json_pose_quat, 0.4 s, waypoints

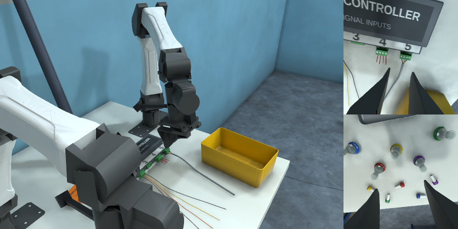R 398 -293 118, 3 -2 -100, -5 100 -3, 75. L 241 151 69, 13 1 -99, 0 100 1, 35. Camera 662 -496 606, -47 73 -50, 84 54 0
{"right": {"position": [0.398, -0.293, 0.118], "rotation": [0.016, -0.023, 1.000, -0.012], "gripper": 0.075}, "left": {"position": [0.241, 0.151, 0.069], "rotation": [0.064, 0.001, 0.998, 0.005], "gripper": 0.035}}

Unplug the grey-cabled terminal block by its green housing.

{"left": {"position": [0.232, 0.158, 0.028], "rotation": [0.045, -0.001, 0.999, 0.004]}}
